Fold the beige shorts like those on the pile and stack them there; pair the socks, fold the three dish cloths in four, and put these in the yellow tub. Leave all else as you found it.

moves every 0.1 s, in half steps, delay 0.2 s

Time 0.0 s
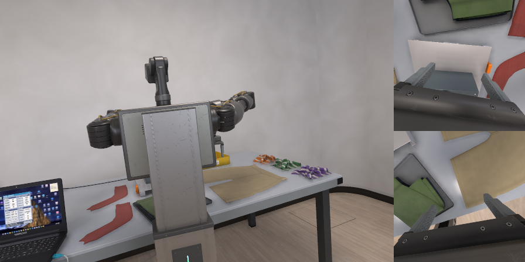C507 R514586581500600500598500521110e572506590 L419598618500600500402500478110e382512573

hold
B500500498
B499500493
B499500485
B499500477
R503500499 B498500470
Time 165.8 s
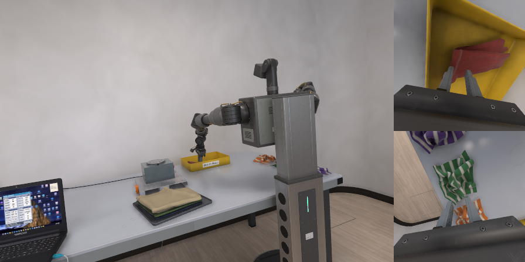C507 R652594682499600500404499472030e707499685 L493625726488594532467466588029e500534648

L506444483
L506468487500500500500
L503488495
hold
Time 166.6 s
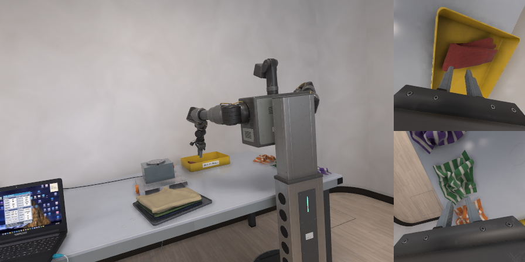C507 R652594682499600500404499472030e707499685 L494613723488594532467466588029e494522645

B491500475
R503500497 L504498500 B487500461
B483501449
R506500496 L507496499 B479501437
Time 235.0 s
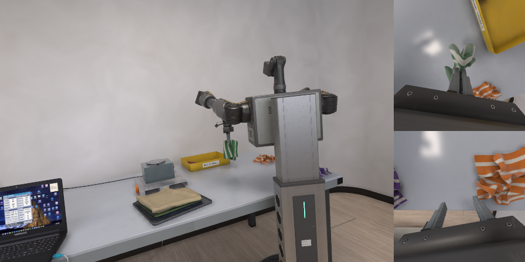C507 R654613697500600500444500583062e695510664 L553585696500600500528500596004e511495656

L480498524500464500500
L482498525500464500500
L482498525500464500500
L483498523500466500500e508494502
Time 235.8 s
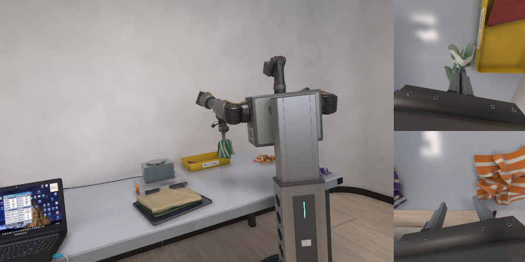C507 R654613697500600500444500583062e695510664 L546585705500600500482500598004e513496657

L491500514500480500500
hold
L500498500500496500500
hold
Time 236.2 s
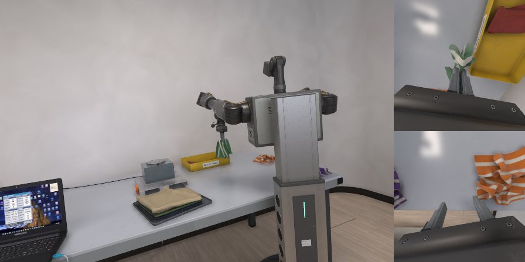C507 R654613697500600500444500583062e695510664 L543585709500600500465500594004e514498657

hold
hold
hold
L500500500
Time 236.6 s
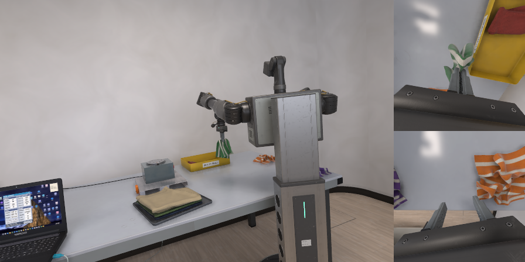C507 R654613697500600500444500583062e695510664 L543584709500600500464500593004e514498657

hold
hold
hold
hold
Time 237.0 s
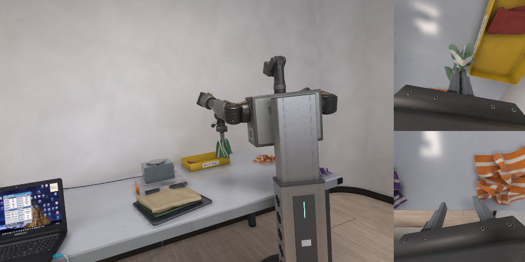C507 R654613697500600500444500583062e695510664 L543584709500600500464500593004e514498657

hold
hold
hold
hold
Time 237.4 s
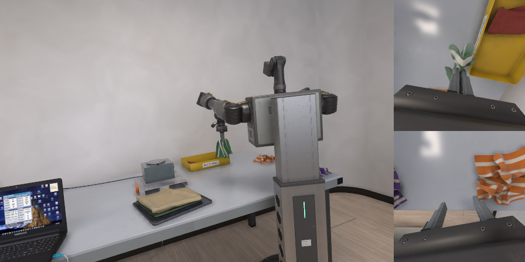C507 R654613697500600500444500583062e695510664 L543584709500600500464500593004e514498658

hold
hold
hold
hold
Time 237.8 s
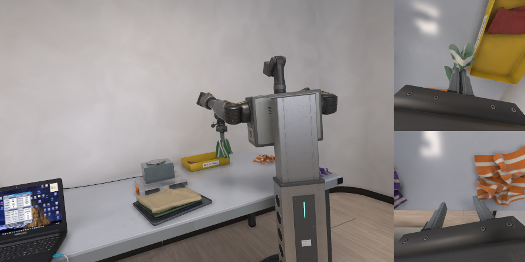C507 R654613697500600500444500583062e695510664 L543584709500600500464500593004e514498658

L494500513505500503500
L488500530513500506500
L480500548521500507500
L476500557526500510500
L474502561528500511500
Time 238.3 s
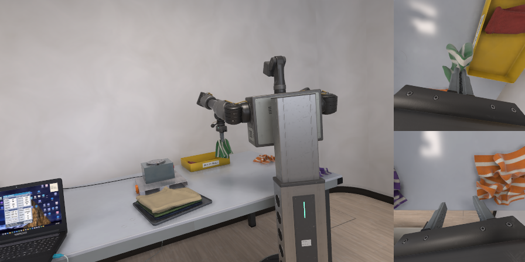C507 R654613697500600500444500583062e695510664 L542584711498600504465496593004e514498658

L475502563528500511500
L476502562528500511500
L477502560529500509500e497506501
L478502558531500510500
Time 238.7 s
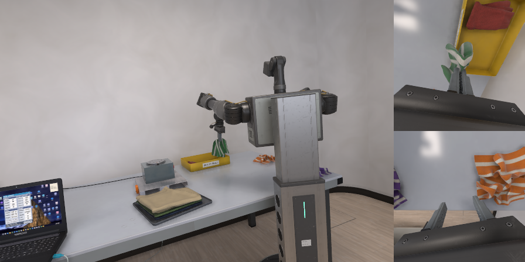C507 R654613697500600500444500583062e695510664 L537585723492597521466477591004e514499658

L476502557531500510500
L476506557530500512500e491532505
L475512559528500511500
L478516558528500511500
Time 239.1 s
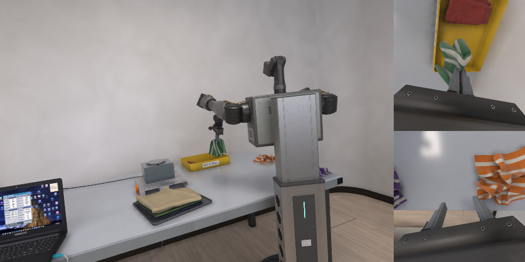C507 R654613697500600500444500583062e695510664 L533586735485591540468457585004e514501658

L478518558531500510500
L482520553531500510500
L481522551530500512500
L484526548528502511500
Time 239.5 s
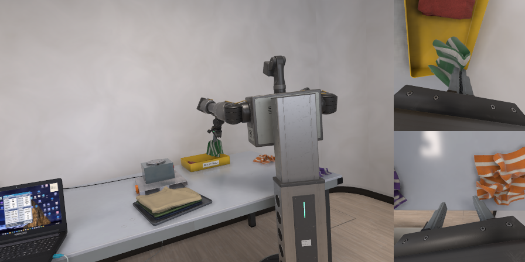C507 R654613697500600500444500583062e695510664 L528589747479580556472440575004e513508660

L484530543528500511500e499556502
L485538537524500509500
L487548532519500507500
L494544523514502504500
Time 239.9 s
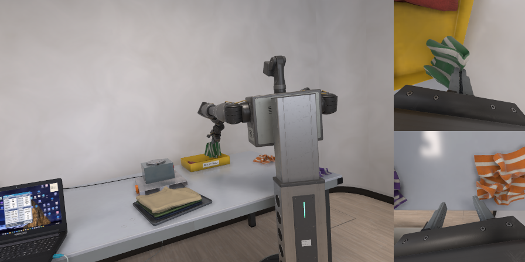C507 R654613697500600500444500583062e695510664 L524594757473566570477425562004e514517661

L498536514e501546498
L499520506504500500500
hold
hold
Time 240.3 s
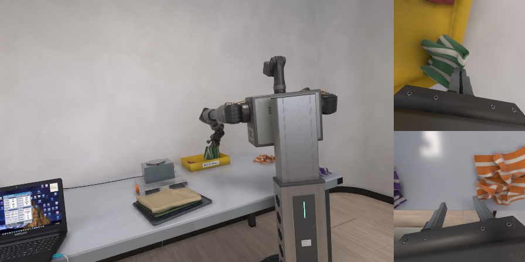C507 R654613697500600500444500583062e695510664 L522602762471558576480419555004e516528661

hold
hold
hold
hold
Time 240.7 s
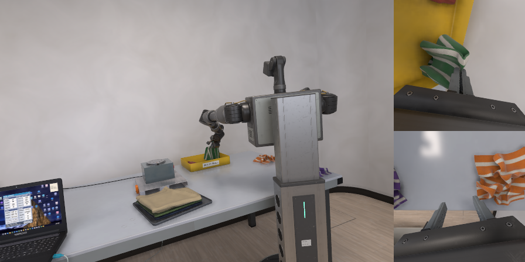C507 R654613697500600500444500583062e695510664 L522604762471558576480418554004e515530661

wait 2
L493498515504500502500
L488496530
L486496535505502503500
L488496530507502503500
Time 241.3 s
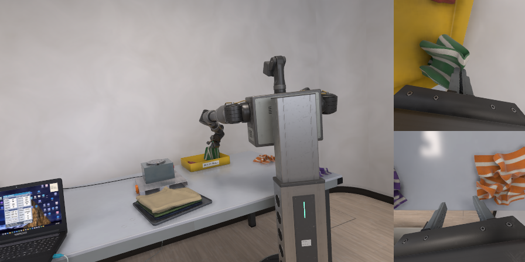C507 R654613697500600500444500583062e695510664 L521603763471557577480418553004e516530661

L495506511
L502512490500500500500
L508520473495500497500
L512522464491500496500
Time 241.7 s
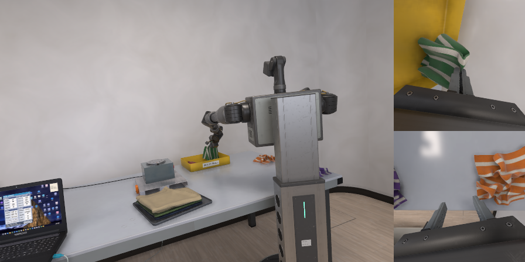C507 R654613697500600500444500583062e695510664 L519603769471554579482416551004e519533662

L514520460489500495500
L514516460486500496500
L514516460485500495500e490488498
L514518460485500495500e492486498
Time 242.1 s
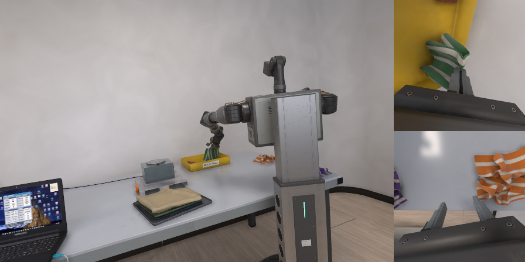C507 R654613697500600500444500583062e695510664 L522608761472560575479420556004e515532661

L513520462485500495500
L513524462485500495500
L512526464485498495500
L512528464484500492500
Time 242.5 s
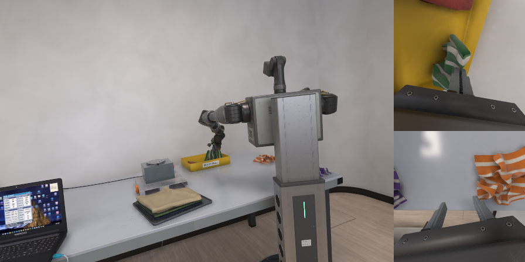C507 R654613697500600500444500583062e695511664 L524611754474567570477426563004e514530660

L513530467484500492500
L513532468483500494500
L512536470483500494500
L510536474481500493500
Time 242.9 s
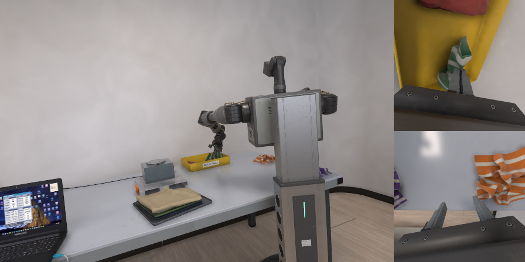C507 R654613697500600500444500583062e695510664 L527617746478576561473435571004e513532660

L508538477479500493500
L507540479479500493500
L507542481479500493500
L506540483479500493500
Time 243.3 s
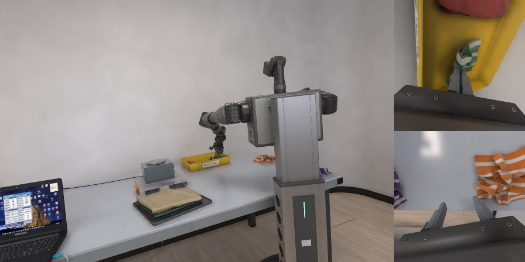C507 R654613697500600500444500583062e695510664 L529624742481583552471445578004e514534660

L506534487481500493500
L502522492486500496500
L503512495
hold
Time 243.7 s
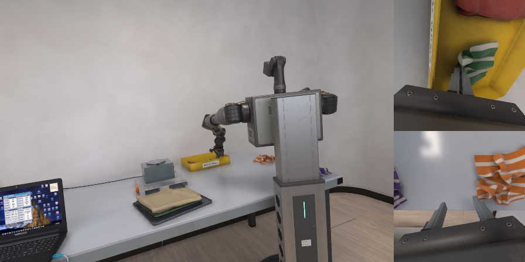C507 R654613697500600500444500583062e695510664 L530633738486591538468459586004e521539662

L500500500
hold
hold
hold
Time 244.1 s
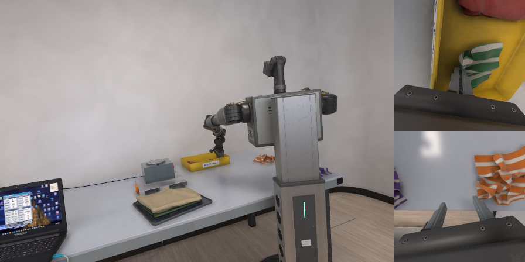C507 R654613697500600500444500583062e695510664 L530634738486592537468461586004e521540662

L500500500499498497519
L499498502
L499494502496498498500
L502486501496500498500
L503476499495500497500
L501468494493500497500
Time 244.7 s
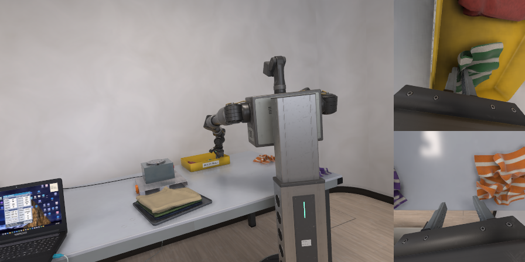C507 R654613697500600500444500583062e695510664 L530633738487592536467462586020e522540662

L502464492490500498500
L502464492490500498500
L506466492491500496500
L503464493491500496500e506470507
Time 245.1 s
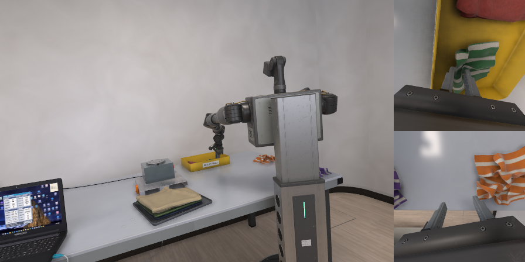C507 R654613697500600500444500583062e695510664 L530628737488594531466466588023e522536663

L503464493490500498500
L503464493492500498500
L504466491493500497500
L505464494491500496500
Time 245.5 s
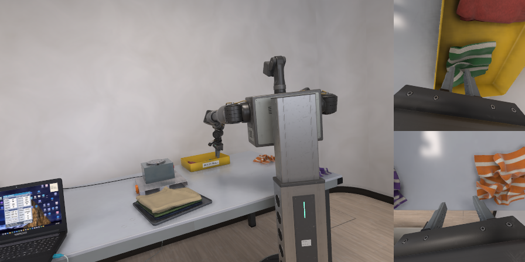C507 R654613697500600500444500583062e695510664 L531620736491596525466473590023e523530664

L504464495490500498500
L506464496490500498500
L504470495
L502480496496500498500
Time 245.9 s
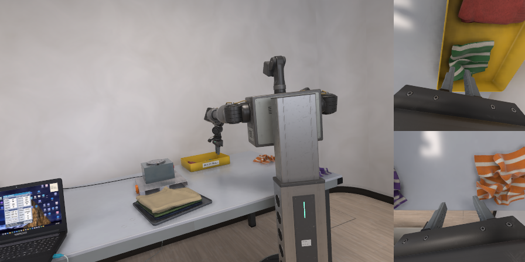C507 R654613697500600500444500583062e695510664 L532613735493598520465479591023e525526664

L500490496
L500496500498500499500
hold
hold
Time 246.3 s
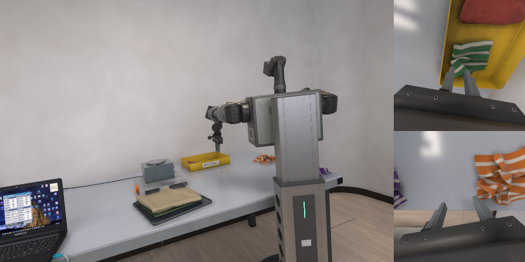C507 R654613697500600500444500583062e695510664 L533609734494598517465482592023e526523665

hold
L501500498
hold
hold
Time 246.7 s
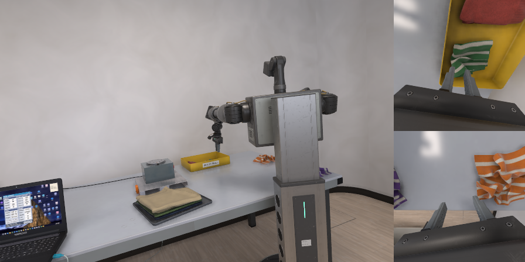C507 R654613697500600500444500583062e695510664 L533609734494599516465483592023e527523665

hold
Le500514500
Le501524498
Le503528499
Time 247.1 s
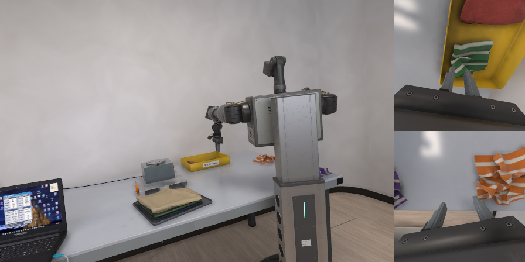C507 R654613697500600500444500583062e695510664 L533609734494599516465483592023e527524665

Le504524500
Le504524500
Le504522500
Le504520500
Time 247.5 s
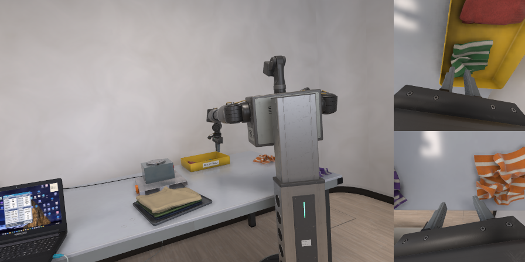C507 R654612697500600500444500583062e695510664 L533609734494599516465483592023e527528665

L500500500
Le503520497
hold
Le499518497
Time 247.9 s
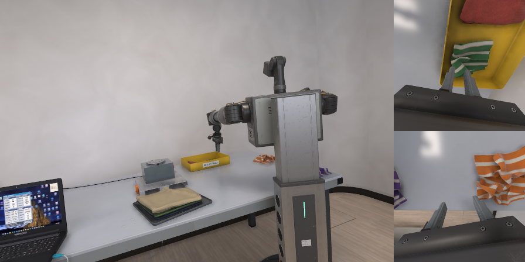C507 R654613697500600500444500583062e695510664 L533609734494599516465483592023e528532665

Le499520497
hold
Le495520496
Le494522495
